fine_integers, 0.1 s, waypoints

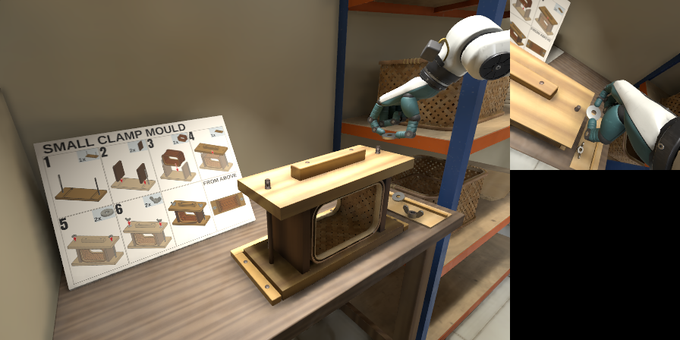R 445 -517 213, 10 12 -99, 89 -46 3, 16, tips 17 22 107, 18 63 109, 6 44 64, -10 41 57, -22 41 52. Base. Camera 415 145 379, 47 -81 -36, -87 -48 -6
44535,-51666,21294,-26369,-15999,-2223,1615,1697,2241,10666,1813,6271,10861,630,4440,6418,-1032,4135,5739,-2167,4100,5204,0,0,0

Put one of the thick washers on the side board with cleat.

45748,-50252,22381,-26286,-15658,-3052,130,1687,2354,10602,1891,5762,10643,632,4448,6420,-1051,4154,5728,-2099,4019,5255,-31,-4,-4
